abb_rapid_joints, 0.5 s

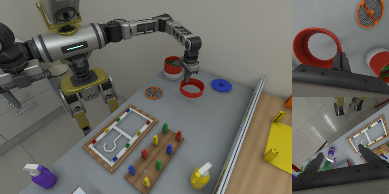R joints 131 49 -102 113 -58 98 -117, 357 -188 314, 0 0 -100, 0 100 0, 110. L joints 89 83 -89 96 90 -90 90, 393 470 130, 0 0 -100, -98 22 0, 4. Torso joints 436. Base. Camera 874 -64 675, -62 35 -70, 52 86 -3
T_ROB_R: MoveAbsJ [130.7,49.0,-102.1,112.6,-58.3,97.5,-117.1], vmax, fine, tool0;
T_ROB_R: g_MoveTo 110.0;
T_ROB_L: MoveAbsJ [89.1,82.8,-89.3,95.7,89.8,-89.7,90.1], vmax, fine, tool0;
T_ROB_L: g_MoveTo 3.8;
Set_torso [436.4];
Set_base [0.0,0.0,0.0];

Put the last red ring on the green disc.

T_ROB_R: MoveAbsJ [130.4,49.1,-101.9,112.9,-58.6,97.5,-117.0], vmax, fine, tool0;
T_ROB_L: MoveAbsJ [91.4,104.5,-86.8,107.8,91.0,-94.5,74.0], vmax, fine, tool0;
T_ROB_L: g_MoveTo 0.0;
Set_torso [437.9];
